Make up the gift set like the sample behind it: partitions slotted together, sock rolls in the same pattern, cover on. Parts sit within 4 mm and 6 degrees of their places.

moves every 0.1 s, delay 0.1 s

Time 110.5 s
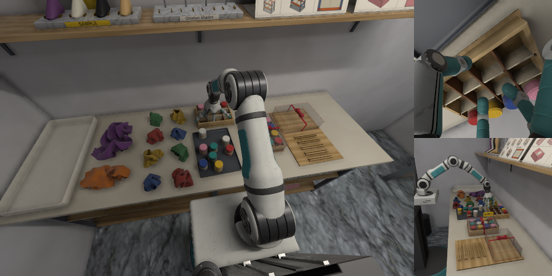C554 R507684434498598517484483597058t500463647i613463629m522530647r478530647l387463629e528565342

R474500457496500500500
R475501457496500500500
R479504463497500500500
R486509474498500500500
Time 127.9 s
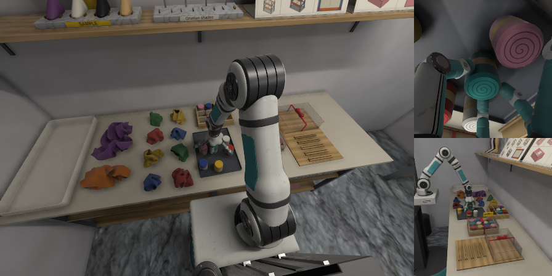C554 R511696382502599510519490598047t500469647i613463629m518525647r481526646l388464630e526546324

Rt500508497i496501503m496494497r504495498l505502504
R501494499t500512495i493502506m494492496r506493496l506502505
R501482499i494502505l506502505
R501468500t500510496i494502505r505493497l506502505
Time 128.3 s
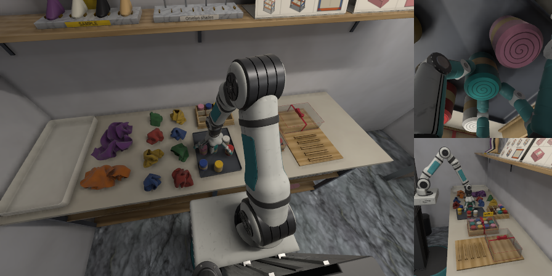C554 R511695381502599510519490598046t500470646i609464632m518525646r481526646l392465633e526546324

R501455501i494502505m495492497l506502504
R499452508500498500500i494502505l506502504
R494462525500496500500i494502504l506502504
R490478542500494500500l507502504
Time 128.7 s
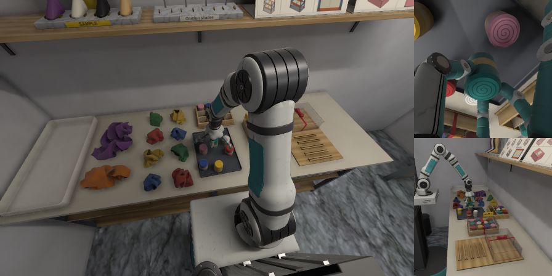C554 R511678383502599511518489598045t500470646i603466638m518525646r482526646l399467638e530539313

R488491552500493500500l507502504
R487497554500493500500i496501502l506502503
R486499554500493500500i495502503m494492497l505501503
R486499554500493501500
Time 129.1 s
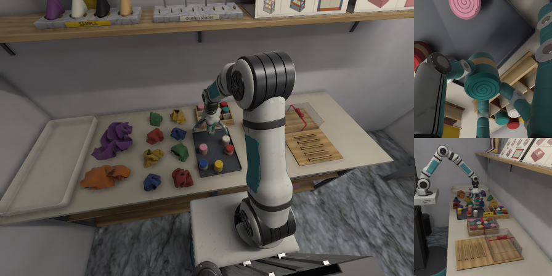C554 R506673403501599510508490599045t500470646i597468641m518525646r482526646l406470642e527545322

R487499554501492501500i496502502l503501502
R487500554501492500500
R487499554501493500500
R487499552501493500500i497501501r506493497
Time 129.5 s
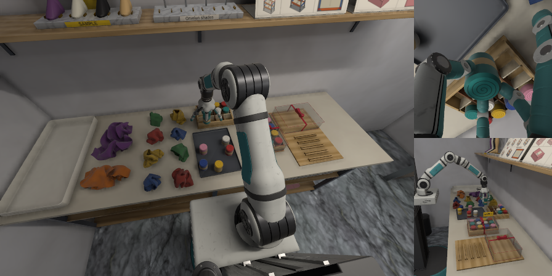C554 R499673427500600510497490599045t500470646i592471644m518525646r481525646l410471645e524558336

R488498548501493500500
R490498543501494501500
R492502535502496501500
R495510525502497500500
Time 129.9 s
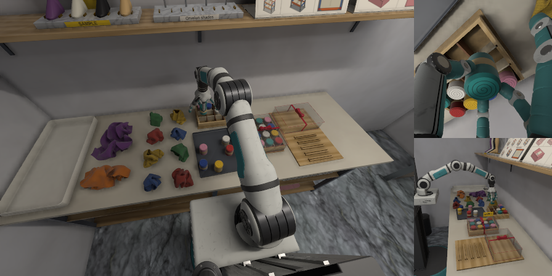C554 R494673447499600509487491599045t500470646i589472645m518525646r482525646l411471645e521578348

R497511515501498500500
R499506506
hold
hold
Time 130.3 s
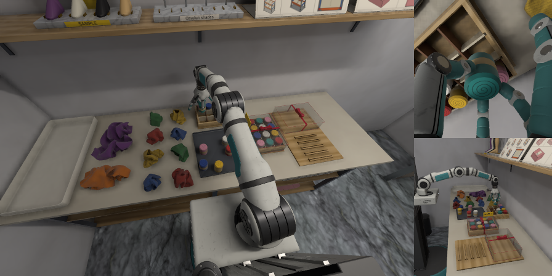C554 R492677455499600510484490598045t500470646i589472645m518525646r482525646l411471645e520590353

hold
hold
hold
R502498499
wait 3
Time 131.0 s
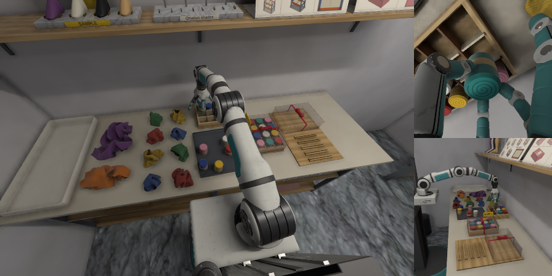C554 R492677455498599510484490598045t500470646i589472645m518525646r482525646l411471645e520590353

R501509499
R500520499
R500530498500499500500
R500532498
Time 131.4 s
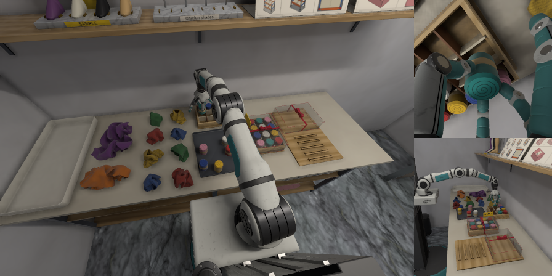C554 R492683455498599510484490598045t500470646i589472645m518525646r482525646l411471645e520592353

R501529498
R501522499t500507497m496494497r504495498
R502513499t500502499m499498499r501498499
R501505499t500499500m500501500r500501500
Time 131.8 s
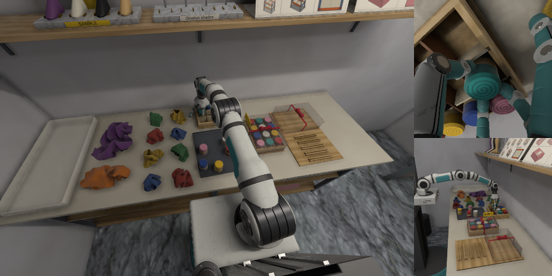C554 R491695455498599510483490598046t500470646i589472645m518525646r482526646l411471645e519599355

R501500499m500501500
Rm500501500r500501500
Rt500499500m501501500r499501500
Rt500497500m502502500r498502500
Rt500496500m502503500r498503500
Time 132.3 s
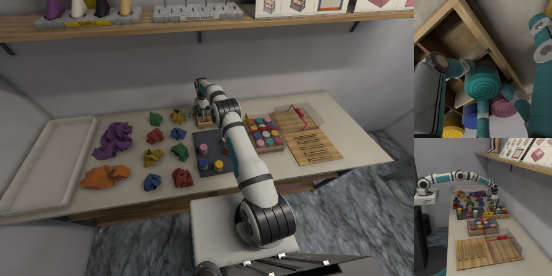C554 R491695455498599510483490598049t500468646i589472645m519526647r481527646l411471645e519600355

R501493499i506498497m502503500l494498497
R501480499t500498500i513496493r499501500l487496492
R505471493500502500500i513495492m501501500l485495491
R513473482500505500500t500499500i513496491l485495490
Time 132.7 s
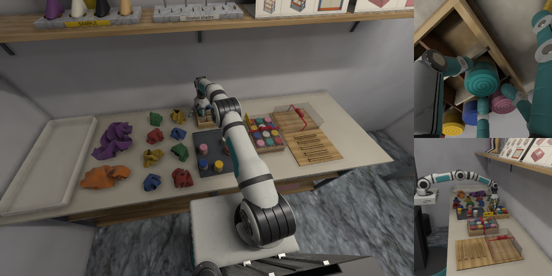C554 R491692455498599510483490598056t500464646i594470643m521529647r479530646l405469642e519598354

R520478472500507500500i511496492l489497492
R526487462500509500500i508497494l493498494
R530496456500511500500i506498495l496499496
R531501453499513500500
